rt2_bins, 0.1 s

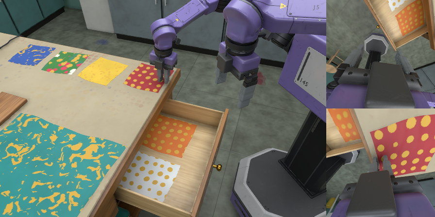R 527 -368 873, 3 -3 -100, 67 -74 4, 16. L 477 -12 1072, 0 0 -100, 0 -100 0, 94. Camera 816 384 1510, -24 -66 -71, -92 39 -4

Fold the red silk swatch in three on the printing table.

0 129 127 128 128 128 128 232 128 128 128 128 128 128 0
